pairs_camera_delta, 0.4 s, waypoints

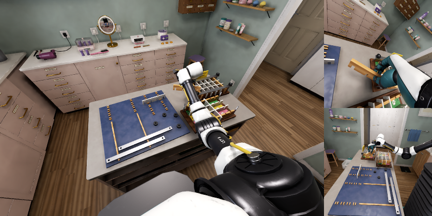R 175 -154 826, 1 63 78, 16 -77 62, 5, tips 15 37 124, 24 57 126, 7 58 125, -10 43 56, -22 42 51. Base. Head -26 48. Camera 674, 0 -67 -75

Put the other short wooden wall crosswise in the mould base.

position x=+127 y=+33 z=-31 rotation rx=+0.1 ry=+19.7 rz=+22.5 grip=-5 thumb thumb_x=+2 thumb_y=+15 thumb_z=-5 index index_x=-2 index_y=-9 index_z=-3 middle middle_x=-1 middle_y=-6 middle_z=-2 ring ring_x=+0 ring_y=+0 ring_z=+0 little little_x=+0 little_y=+0 little_z=+0 | base forward=+0 left=+0 turn_left=+0.0
